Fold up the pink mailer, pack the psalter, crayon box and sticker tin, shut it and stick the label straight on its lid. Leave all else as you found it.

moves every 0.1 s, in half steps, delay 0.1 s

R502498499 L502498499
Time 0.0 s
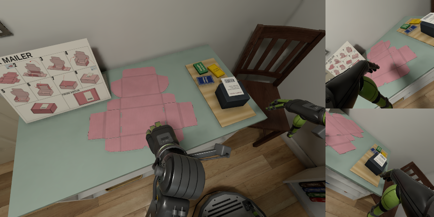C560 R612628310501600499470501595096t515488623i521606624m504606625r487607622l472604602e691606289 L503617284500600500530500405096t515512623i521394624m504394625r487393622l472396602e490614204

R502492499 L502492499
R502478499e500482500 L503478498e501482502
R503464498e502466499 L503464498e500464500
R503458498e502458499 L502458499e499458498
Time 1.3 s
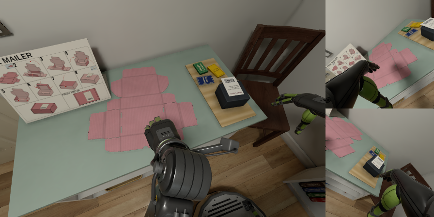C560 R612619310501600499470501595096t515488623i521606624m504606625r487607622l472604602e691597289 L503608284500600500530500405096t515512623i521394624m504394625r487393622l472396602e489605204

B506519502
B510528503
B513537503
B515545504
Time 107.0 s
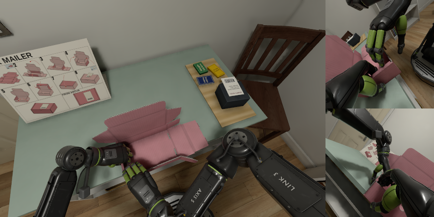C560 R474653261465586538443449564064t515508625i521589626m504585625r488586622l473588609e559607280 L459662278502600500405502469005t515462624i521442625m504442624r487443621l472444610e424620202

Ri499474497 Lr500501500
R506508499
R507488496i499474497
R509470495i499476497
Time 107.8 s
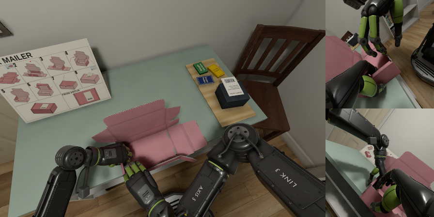C560 R477644262469588536442453566055t515508625i521572625m504585625r488586622l473588609e561601284 L459662278502600500405502469006t515463624i521442625m504442624r487443621l472444610e424620201

R547472537498500501500e557470527 L504496500501496502500t500500499i500499500m500499500r500499500l500499500
R548478539493502504500t500499500i500505500m500502500r500501500l500501500e567472524 L503498498498496501500t500502500i500498500m500498500r500498500l500498500
R550480538484504509500t500498500i500503500r500502500e580474518 L503498498t500502500i500498500m500498500r500498500l500498500
R553484539479504512500t500497500i500503500m500503500r500503500 L503498498501498502500t500510500i500492500m500491500r500491500l500490500
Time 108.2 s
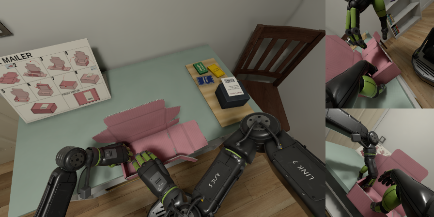C560 R487639270467589532443454568063t515508625i521586625m504586625r488586622l473589609e576595289 L459662279501600500406501466010t516465624i521439625m504440624r487441622l473442610e424620201

R554486538479504512500i500503500l500502500 L503496498501496502500t500510500r500491500
R555488535479504512500t500498500m500502500r500502500 L502464499m500494501r500492500l501492500
R556490532479504512500t500497500i500503500m500503500r500502500l500503499e597472492 L502418499r500497500l500494500
R558492531478504513500r500502500e595468484 L506398503502500503500t499502501i500498500m500498501r500498500l500495500
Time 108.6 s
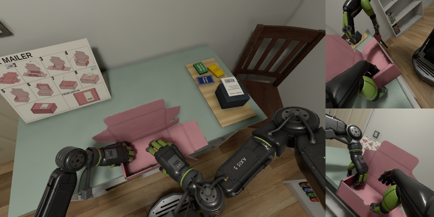C560 R498636278460590519449461577069t515505625i521589625m504588625r488589622l473590609e598590289 L460656279500600500407500464028t516474624i521432625m504432625r487431622l473432610e422618201

R559496526478504513500t500497500i500503500m500503500r500503500l500504499e597472476 L517406509504500502500t499503501i500497500m500498500r500497500l499495500
R562500519479504512500e593474469 L539442524509500504500t500504500i500496500m500496500r500495500l500495500
R566502517478504510500t500497500i500502500m500503500r500503500l500502499 L563484540517500506500t500502500i500498500m500498500r500498500l500498500
R565504513477504511500m500502500 L556532537520500507500t500505500i500495500m500494500r500495500l500495500
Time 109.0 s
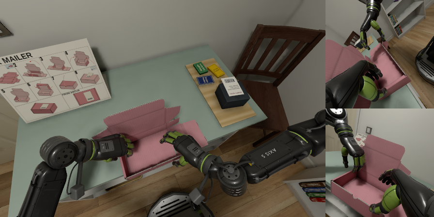C560 R511636283452587506455470584075t515502625i521592625m504592625r488592622l473592608e619584282 L466640283498600506407500464034t515478624i521428625m504429625r487427622l473426610e424616208

R564506511478504513500t500497500i500503500m500503500r500503500l499504499 L532572523520500507500
R562508508479504512500 L513592511515500505500
R562508508479504512500t500498500i500503500m500502500r500502500l499504498 L506592506m500499500
R562508508478504513500l500502499 L501580502
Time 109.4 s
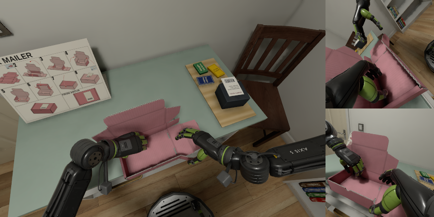C560 R525637285444582493461481590081t515499625i521595625m504595625r488595622l472595607e636579269 L472656289493598518407500464043t515482625i521424625m504424625r487424622l472422610e429622205

R562508508477504511500m500501500r500501500 L500560500
R544506504483504507500l501500500 L499534498
L495524496
R499500503 Li501497501
